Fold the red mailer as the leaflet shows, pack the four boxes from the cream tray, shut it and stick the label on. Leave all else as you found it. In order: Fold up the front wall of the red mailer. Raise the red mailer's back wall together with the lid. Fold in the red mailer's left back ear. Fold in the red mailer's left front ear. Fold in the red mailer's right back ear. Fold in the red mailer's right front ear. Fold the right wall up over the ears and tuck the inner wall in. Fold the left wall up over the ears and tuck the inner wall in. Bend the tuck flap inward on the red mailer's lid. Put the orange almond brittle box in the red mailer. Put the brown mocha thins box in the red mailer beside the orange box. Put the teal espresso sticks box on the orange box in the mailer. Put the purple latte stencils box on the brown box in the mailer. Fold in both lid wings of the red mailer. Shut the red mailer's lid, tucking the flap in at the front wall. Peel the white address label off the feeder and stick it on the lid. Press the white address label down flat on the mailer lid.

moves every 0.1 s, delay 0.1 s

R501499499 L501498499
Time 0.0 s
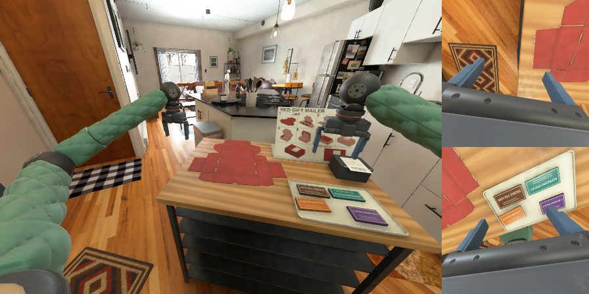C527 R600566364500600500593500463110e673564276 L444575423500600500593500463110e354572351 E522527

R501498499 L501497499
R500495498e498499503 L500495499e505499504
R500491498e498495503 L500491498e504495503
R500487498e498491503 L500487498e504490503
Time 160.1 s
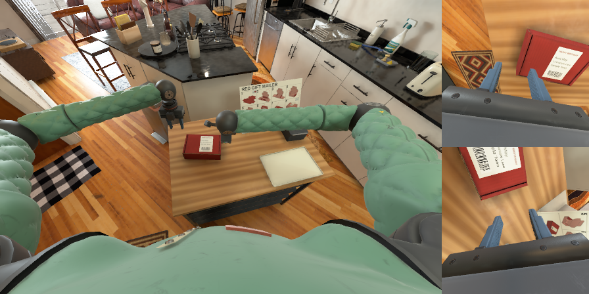C555 R506650373501591542502458591050e631592343 L440650387500600491600500497050e340586315 E497554

done
